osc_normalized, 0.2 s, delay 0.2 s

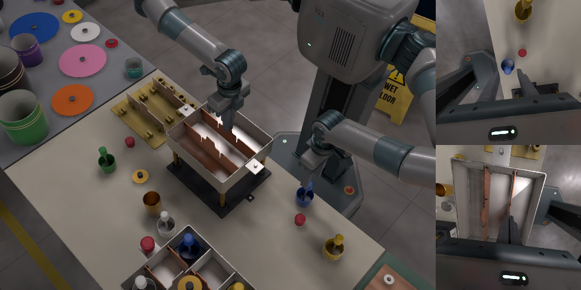R 483 -80 1026, 0 0 -100, -100 1 0, 2. L 404 200 954, 1 0 -100, 100 0 1, 50. Base. Camera 1089 481 2111, -40 -40 -82, -71 70 1

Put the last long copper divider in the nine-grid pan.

[0.001, -0.001, -0.003, 0.000, 0.000, 0.000, 1.00, 0.000, 0.000, 0.000, 0.000, 0.000, 0.000, 0.22, 0.000, 0.000, 0.000]
